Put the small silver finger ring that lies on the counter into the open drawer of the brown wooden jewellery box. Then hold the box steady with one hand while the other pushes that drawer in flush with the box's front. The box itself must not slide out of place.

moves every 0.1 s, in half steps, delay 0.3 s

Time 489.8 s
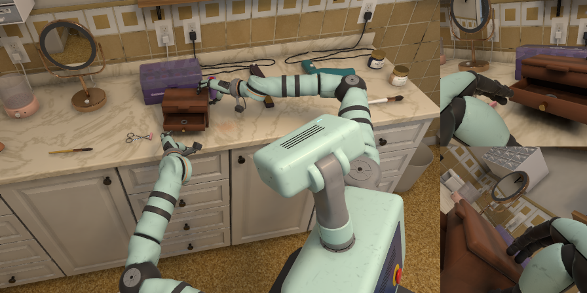C545 R477673491442577524428437529044t513511605i518567605m503568605e591645459 L460681442534562571577525442081t513510603i518411604m503410605e450674325

L498500502500498500500
hold
Rm500497500
hold
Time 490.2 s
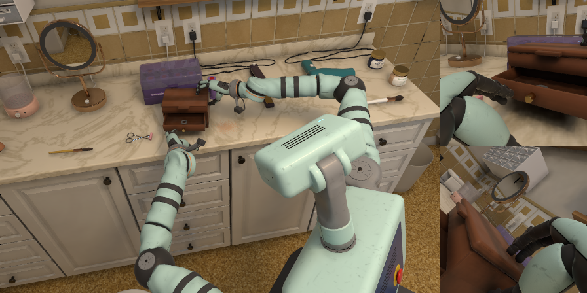C545 R476673491441577524429436529045t513511605i518568605m503569605e591646459 L461687450533564569577524441081t513510603i518411604m503410605e455675333

Rm500496501
L499496496
Ri500499500 L499494496
Rm501496500
Rt501501499
Rm501496500
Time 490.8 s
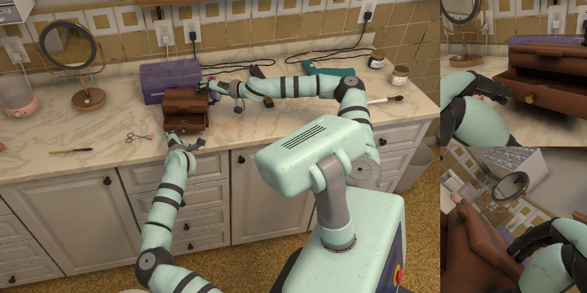C545 R476673491441577525429436529046t512510605i518568605m503569605e591646459 L461687450533564569577524441081t513510603i518411604m503410605e455675333

Rt501502500m501495500
L501496504
L501498516
L501498524
L499496529
